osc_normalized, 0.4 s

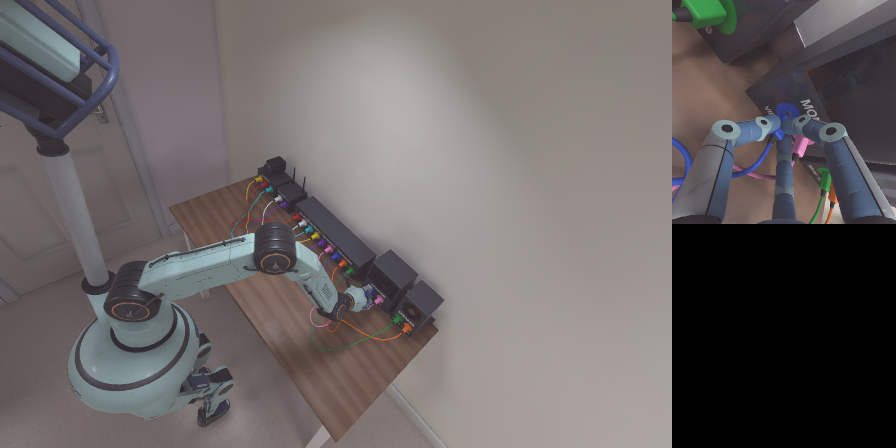R 622 -313 858, 86 -2 -50, 23 -87 43, 6, tips 0 -13 145, 5 3 143, -12 7 144. Base. Camera -30 -554 1889, 56 41 -72, 72 -67 18

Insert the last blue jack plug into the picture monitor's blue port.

[0.074, 0.001, 0.000, 0.000, 0.000, 0.000, 1.00, 0.013, -0.013, 0.010, -0.087, -0.049, -0.084, 0.012, 0.054, 0.025, -0.002, 0.000, -0.001]
